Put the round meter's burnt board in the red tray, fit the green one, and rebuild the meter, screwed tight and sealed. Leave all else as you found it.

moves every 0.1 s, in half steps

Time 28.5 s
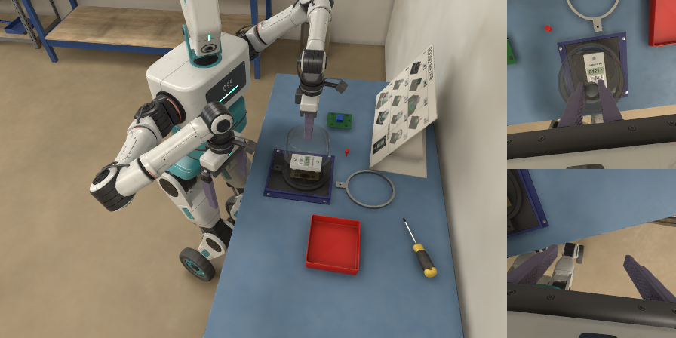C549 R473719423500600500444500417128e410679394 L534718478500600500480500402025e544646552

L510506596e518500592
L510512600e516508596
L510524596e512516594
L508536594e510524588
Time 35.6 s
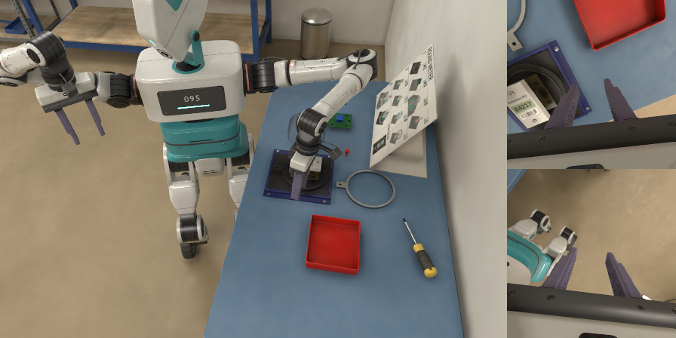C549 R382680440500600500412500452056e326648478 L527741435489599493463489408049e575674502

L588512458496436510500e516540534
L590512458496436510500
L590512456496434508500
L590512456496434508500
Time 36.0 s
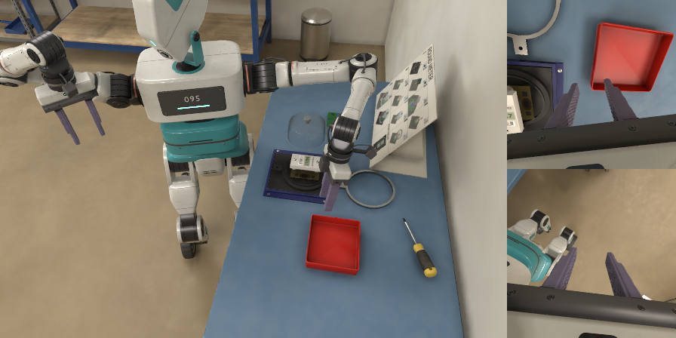C549 R382680440500600500412500452056e326648478 L547744426487598484513486402049e578681508

L590512456496436510500
L590510458496436510500
L590510458496436508500
L590510456494436508500
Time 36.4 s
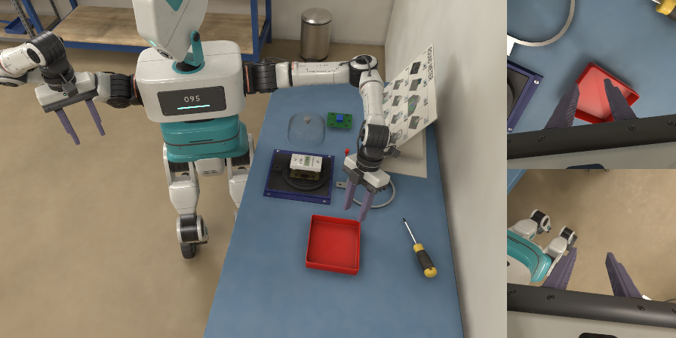C549 R382680440500600500412500452056e326648478 L567746417489597476560487421049e578683508

L592512456494434508500
L592510456496434510500
L592510456496436510500
L592510456494436508500
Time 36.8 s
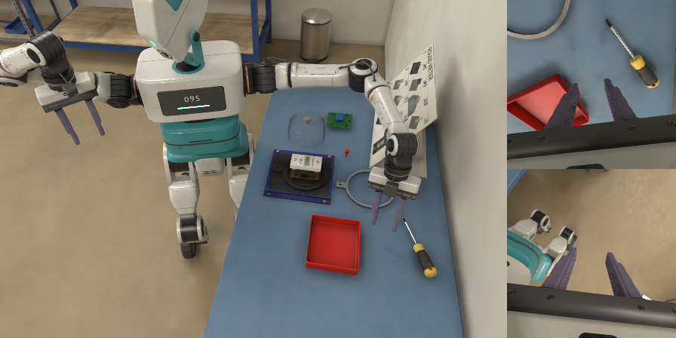C549 R382680440500600500412500452056e326648478 L588749407495595470591492460049e577682502

L590510456494436508500
L584510460496436510500
L576512464496438508500
L564514468496452504500
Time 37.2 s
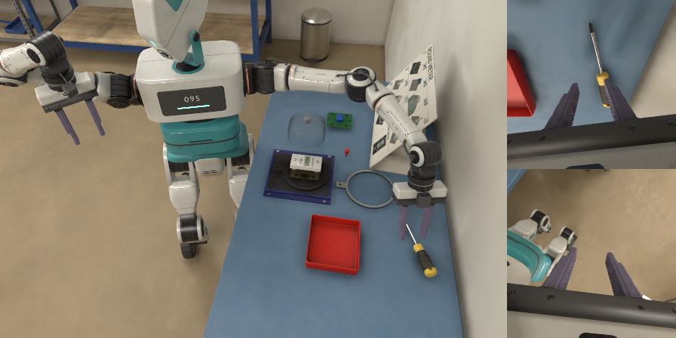C549 R382680440500600500412500452056e326648478 L606752399503594467600499506049e573683492

L550514474496470502500
L526510484498486500500
hold
hold
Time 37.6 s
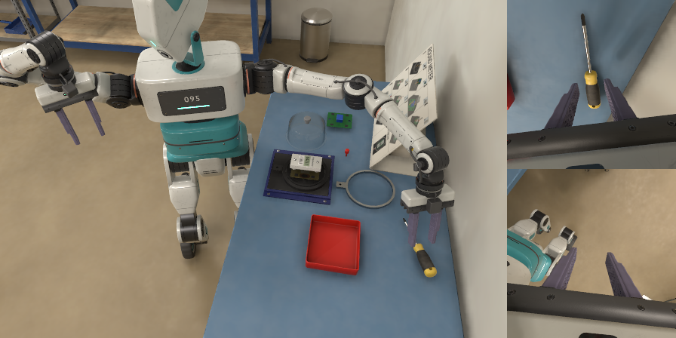C549 R381680440500600500412500452056e326648478 L611754397506594466599500516049e571684485

hold
hold
L502520500
L502538500
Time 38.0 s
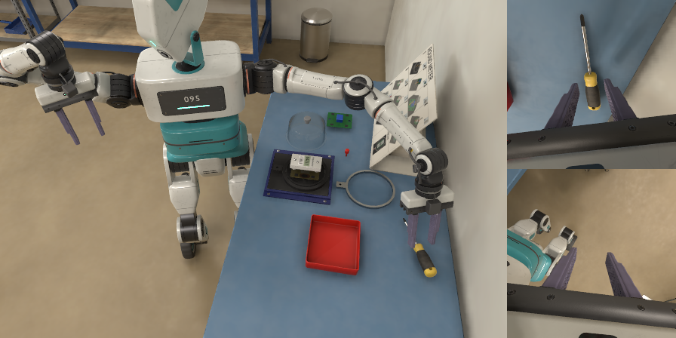C549 R381680440500600500412500452056e326648478 L611757397506594467599499516049e571685485

L500542500
L500536500
L500520500
hold
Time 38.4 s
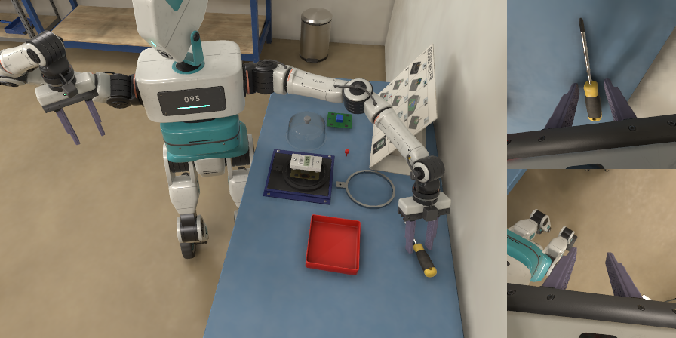C549 R382680440500600500412500452056e326648478 L611763397506594466599499516049e571688484

hold
L500500500500500502460
L500500500500500502460
L498502500500500500460
L498500500
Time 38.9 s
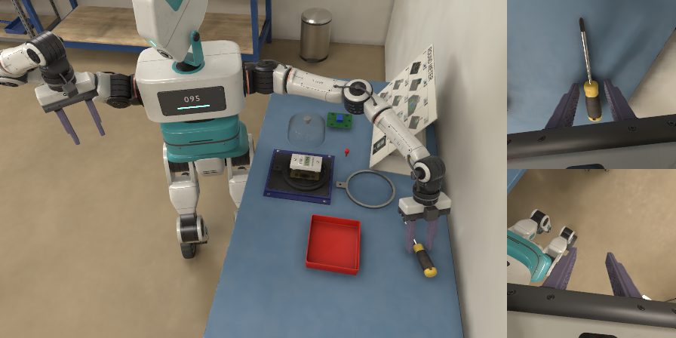C549 R382680440500600500412500452056e326648478 L611763397505594466599500516039e571688484

L500500500500500500461
hold
hold
hold
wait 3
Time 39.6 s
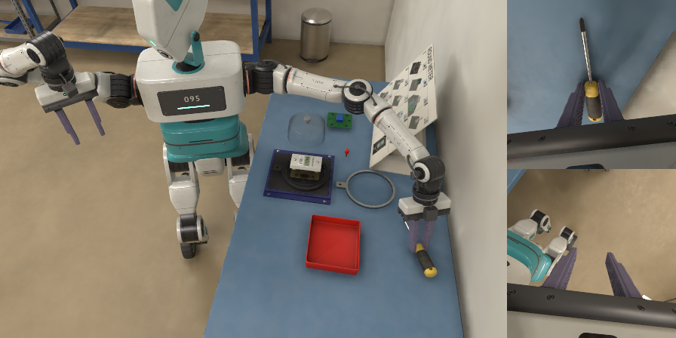C549 R382680440500600500412500452056e326648478 L611763397505594466599500516027e571688484

L498476502
L492454506
L474448520
L454454536e524468570
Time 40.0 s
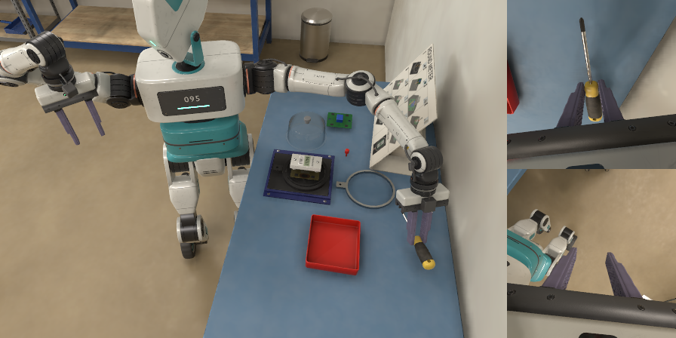C549 R381681440500600500412500452056e326648478 L607754400506594466599500516027e573684489

L438458546e526484582
L430458552e524506580
L430458554
L428458554
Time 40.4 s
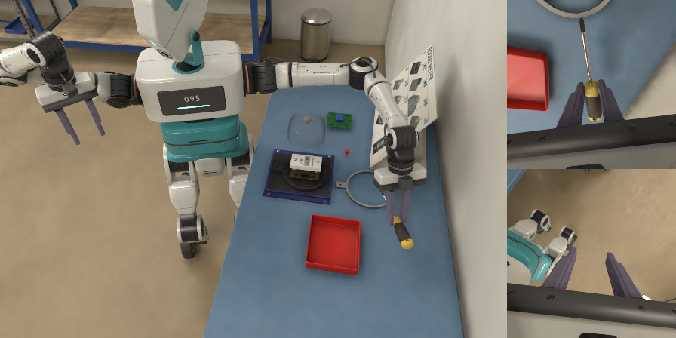C549 R382680440500600500412500452056e326648478 L592745411506594466599499516027e578684507

L428460552
L428460552
L428460554
L428460554
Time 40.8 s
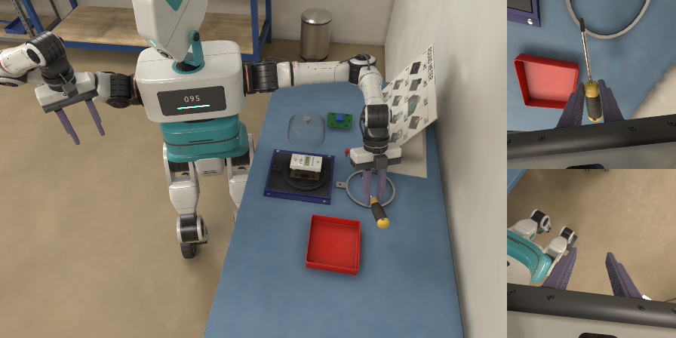C549 R382680440500600500412500452056e326648478 L576736423506594466599499516027e580688518

L428460554
L432460550
L446468542
L460478530
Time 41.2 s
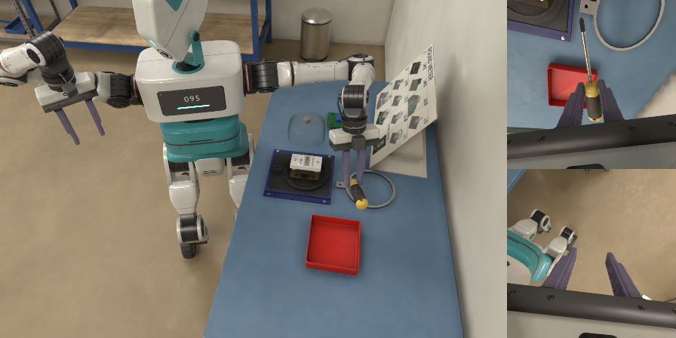C549 R381680440500600500412500452056e326648478 L563728433506594466599500516027e580691523

L478490516
hold
hold
hold
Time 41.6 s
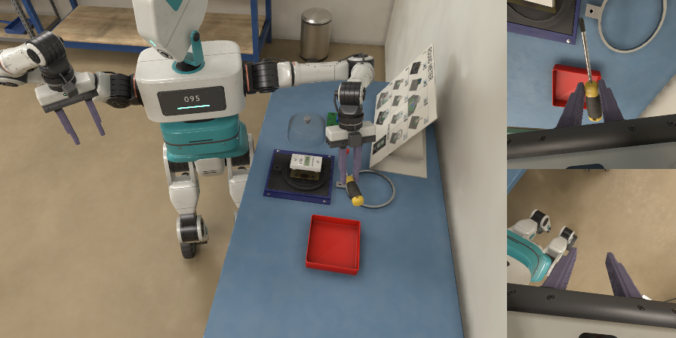C549 R382680440500600500412500452056e326648478 L561727434505594466599500516027e580691523

B500500501
B500500506
B500500515
B500500526
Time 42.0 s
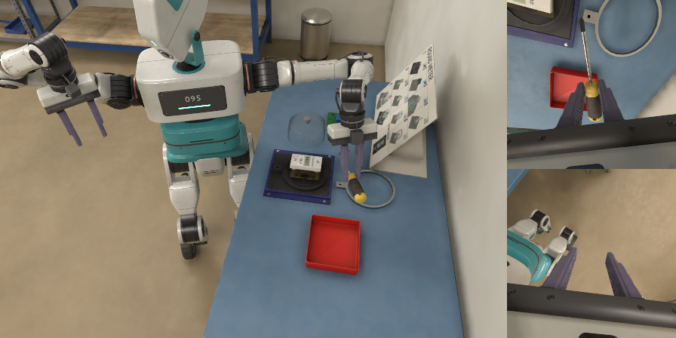C549 R384680439500600500414500450056e327648475 L564727438506594467598500519027e580691526

R502500500 L502500502 B500500536
B500500546
B500500554
R502500500 B500500562
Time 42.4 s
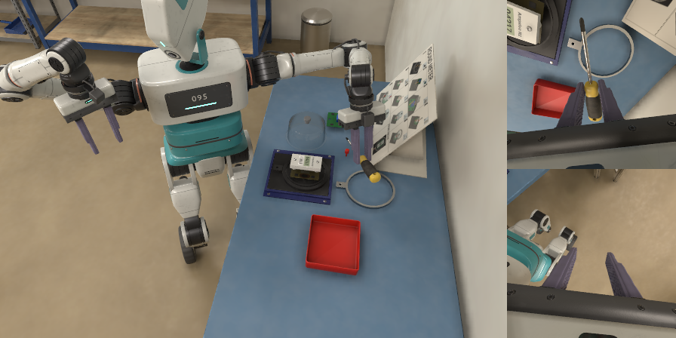C549 R398680431500600500422500437056e335648460 L576727457511594468594500533027e578691545

B500500568
L500500502 B500500572
B500500575
R500500500 B500500577
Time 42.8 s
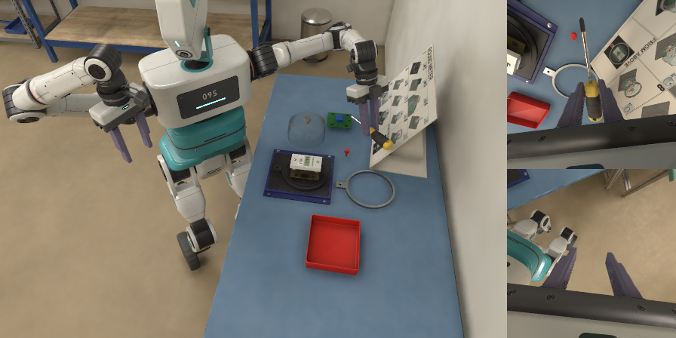C549 R421681424500600500438500421056e353648439 L588727490518594471584500554027e571691575

B500500578
B500500576
B500500573
B500500568
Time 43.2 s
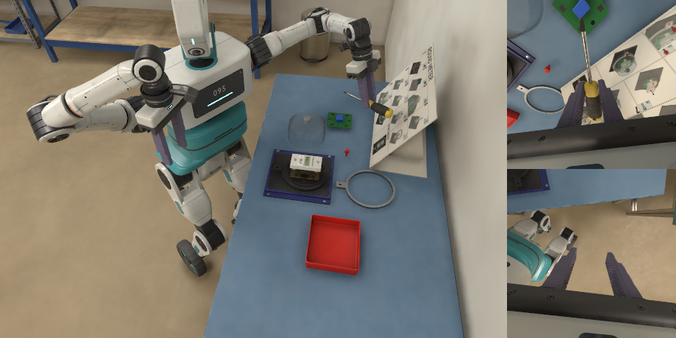C549 R445680422500600500458500409056e376648421 L593727525524594476570500572027e556691604

B500500562
B500500555
B500500547
B500500538
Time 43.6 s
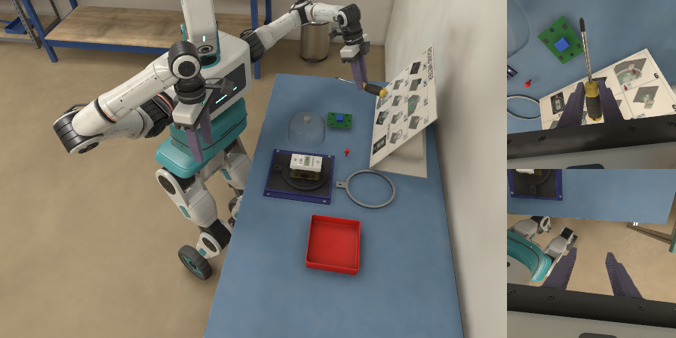C549 R462680424500600500473500404056e395648411 L591727550528594480557500582027e541691623

R498500498 L500498498 B500500528
B500500518
R498500498 L500500496
R498500500
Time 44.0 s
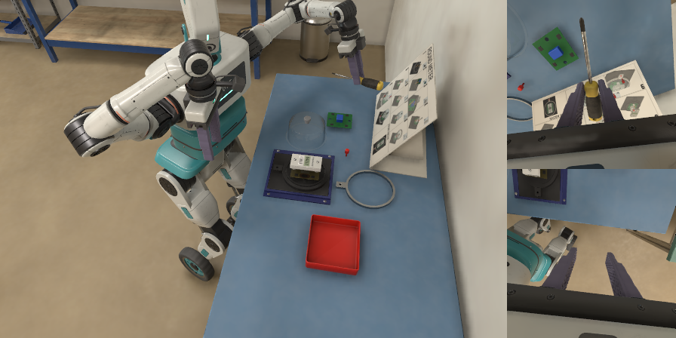C549 R466680425500600500478500403056e402648408 L590727556529594482553500585027e535691629

hold
hold
hold
L486494474492514500500
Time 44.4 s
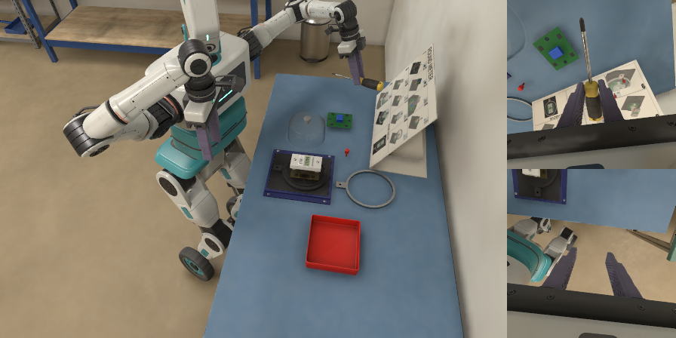C549 R466680425500600500478500403056e402648408 L590727555528594481555501584027e535691628

L470488448484528498500
L458484428478538498500
L452482414472546498500
L448480410470548498500
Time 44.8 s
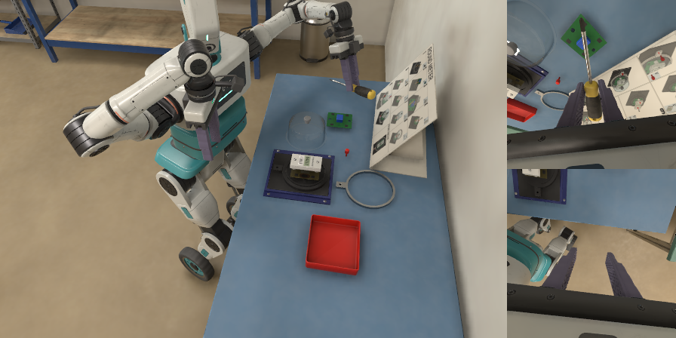C549 R466680425500600500478500403056e402648408 L580724538520588457578513562027e534692629

L446478412470550498500
L444476412470550498500
L444476412470550498500
L444478412470550498500
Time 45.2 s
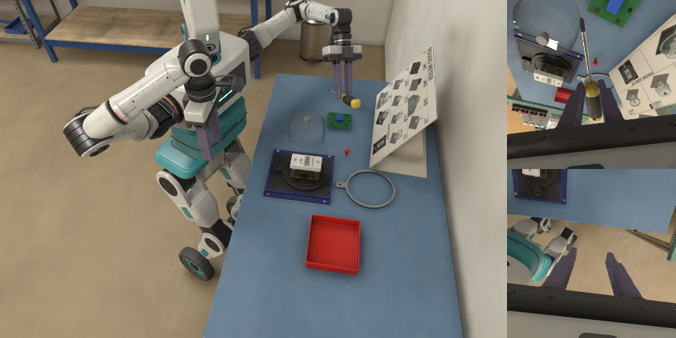C549 R466680425500600500478500403056e402648408 L568719519500576435595521525027e536691628

R504500502502502500500 L444478414470550498500
R526502518508508496500 L442476416470550498500
R552504536514516490500 L442476416472548498500e536468460
R574506554522524486500 L442476418472548498500e542464448
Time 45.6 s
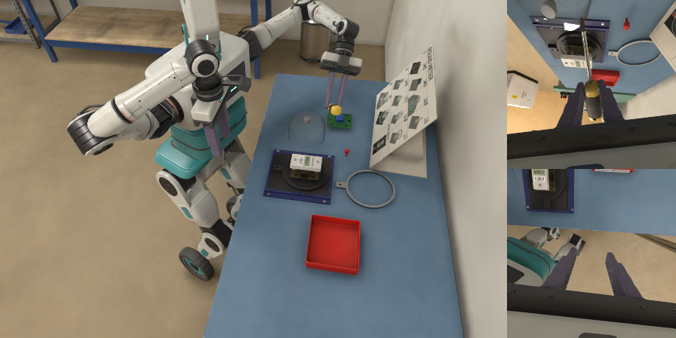C549 R474681431505600507469509405056e404647409 L555714500474561425597520484027e543685621

R588506562526530482500 L444476420470550498500e546472440
R594504566528532482500 L442478420470550500500
R596504566530530480500e528494502 L442478422470548500500
R598504566530530480500e524496504 L444478424470548498500
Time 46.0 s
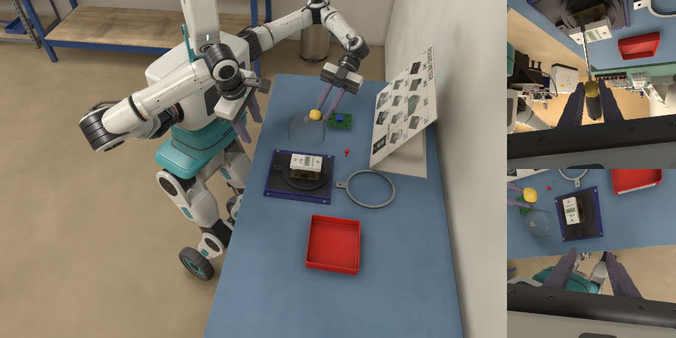C549 R495682445522594525451533419056e411645409 L542709483446545429583512445027e554681605

R596502564528532480500e526496502 L444478428472546498500
R596502564528532480500e526498502 L454482442476538498500
R592502562528530480500e524498502 L468486458482526498500
R576500552524526484500e520498502 L484492480490512500500
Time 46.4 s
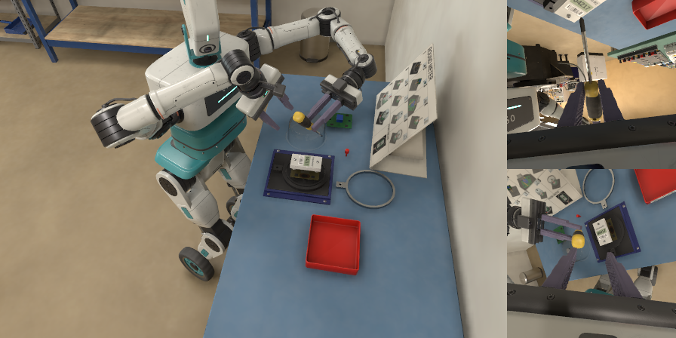C549 R515683458541584535440554440056e418644410 L533705471429535439566500425027e561682586

R556498536518518488500e516498502 L494496494
R530498518510510492500 L500500500500500500500
R508500506
R500500500
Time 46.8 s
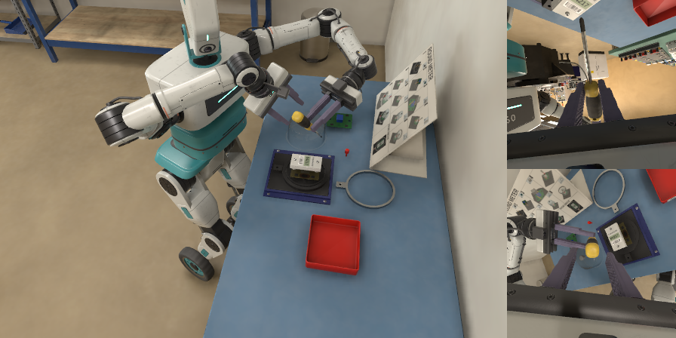C549 R521683462547580537439560448056e420643411 L533705471429534439565500424027e561682585

hold
hold
R510516508
R518532516
R524540520
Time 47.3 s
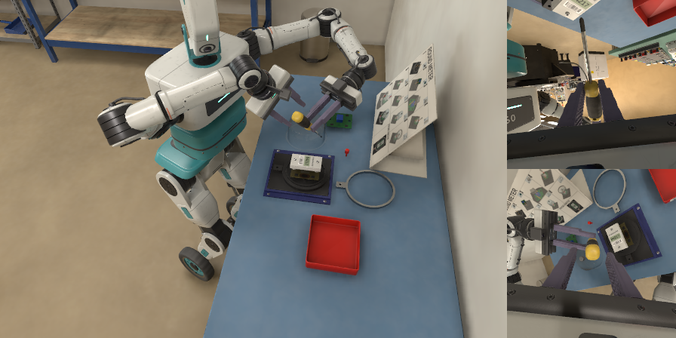C549 R523686464547580537439560448056e422644411 L533705471429535439565500424027e561682585

R524542518
R522542518
R522540518
R522534518e524496508
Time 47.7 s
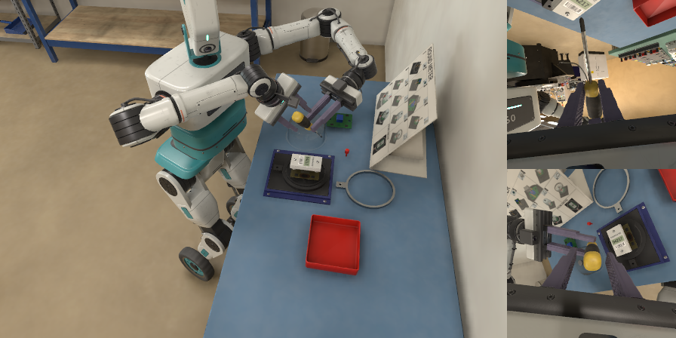C549 R528695468547580537439560448056e428645411 L533705471429535439565500424027e561682585

R518528514
R510516508
hold
hold
